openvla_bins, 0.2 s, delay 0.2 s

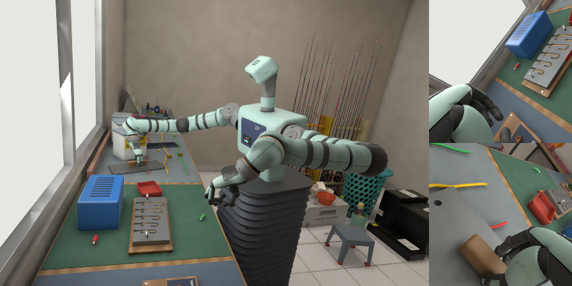R -409 107 1359, -23 87 43, 54 48 -69, 16, tips 16 25 105, 21 53 104, 4 53 103. L 14 169 676, -12 95 28, 99 10 7, 5, tips 14 -26 90, 15 -52 92, 5 -37 62. Base. Camera 569, 12 -95 -29

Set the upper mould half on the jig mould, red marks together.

129 120 125 128 128 128 3 128 128 128 128 128 128 128 128 128 128 128 128 128 128 128 17 128 128 128 128 128 128 128 128 128 128 128 128
